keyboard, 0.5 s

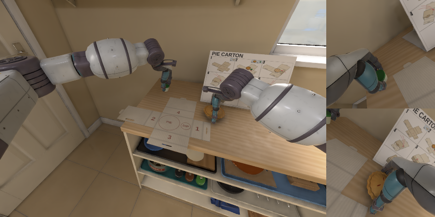R 273 429 514, 0 100 -1, 30 1 95, 119, tips 21 -14 152, 30 130 153, 6 130 155. L 15 366 681, 0 100 0, -34 0 -94, 36, tips 21 -28 153, 30 -85 155, 6 -85 154. Base. Head 25 38. Camera 451, 0 62 78, 100 0 0

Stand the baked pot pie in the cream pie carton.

R> f1 x20 thumb 0 10 1 index 0 -14 1 middle 0 -13 0 L> x14
